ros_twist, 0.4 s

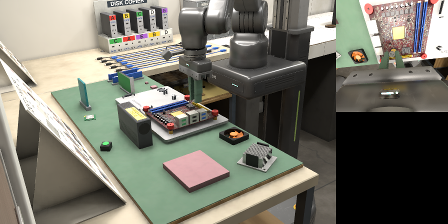R 432 187 94, 0 0 -100, -4 -100 0, 17. Base. Camera 966 997 483, -43 -80 -41, -87 50 -6

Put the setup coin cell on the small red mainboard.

twist: {linear: {x: -0.020, y: -0.008, z: -0.068}, angular: {x: 0.00, y: 0.00, z: 0.07}}
gripper: {position: 0.000}
cmd_vel: {linear: {x: 0.000, y: 0.000}, angular: {z: 0.000}}
